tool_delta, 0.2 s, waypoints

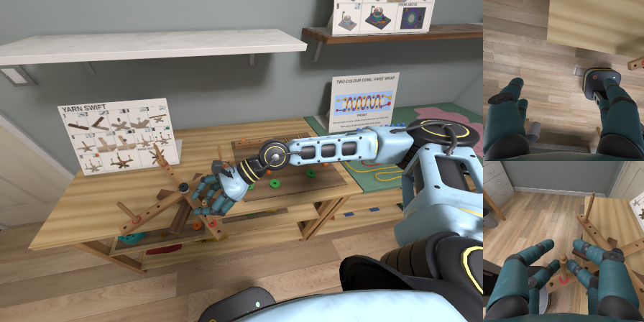R -100 381 206, -79 54 -29, -35 0 94, 26, tips 19 -21 131, 19 21 131, -19 11 132, -19 -11 132. L -611 307 105, 0 100 0, 94 0 33, 112, tips 19 66 131, 19 -66 131, -19 -66 131, -19 66 131. Base. Head -19 46. Camera 589, 0 73 69, 100 0 0

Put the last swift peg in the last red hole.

R490499502t500500500m500485494r500514494 L500501500500500500500 B500500500 E500500
